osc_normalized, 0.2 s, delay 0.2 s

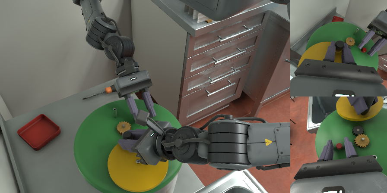R 297 93 270, 18 79 -58, 97 -23 0, 36. L 397 153 310, 23 -77 -59, -96 -28 0, 23. Base. Camera 619 501 920, -42 -53 -74, -78 62 0

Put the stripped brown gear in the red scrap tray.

[0.007, 0.001, 0.088, 0.001, 0.000, 0.013, -0.19, 0.000, 0.000, 0.000, 0.000, 0.000, 0.000, 1.00, 0.000, 0.000, 0.000]
